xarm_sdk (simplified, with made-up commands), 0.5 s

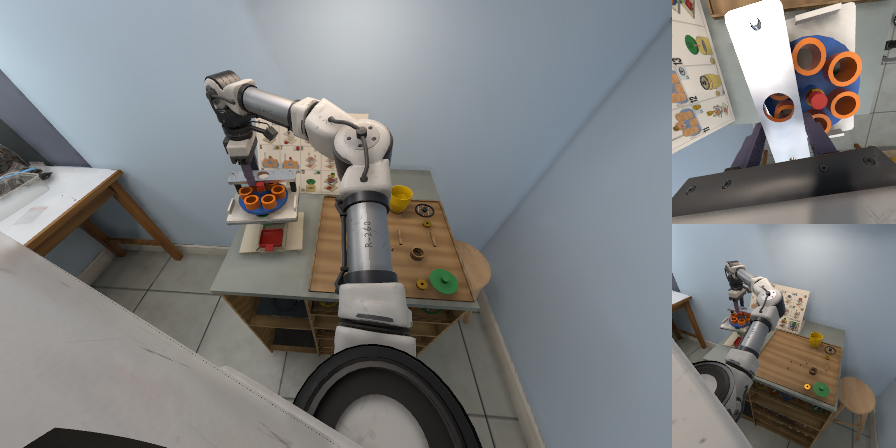R 641 481 1008, 0 0 -100, -88 -48 0, 52. Base. Camera 242 33 1400, 61 28 -74, 41 -91 0
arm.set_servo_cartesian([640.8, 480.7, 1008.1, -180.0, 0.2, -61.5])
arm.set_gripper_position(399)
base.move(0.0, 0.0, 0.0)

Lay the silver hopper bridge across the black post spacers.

arm.set_servo_cartesian([640.4, 480.7, 1002.2, -179.9, 0.4, -61.5])
arm.set_gripper_position(331)
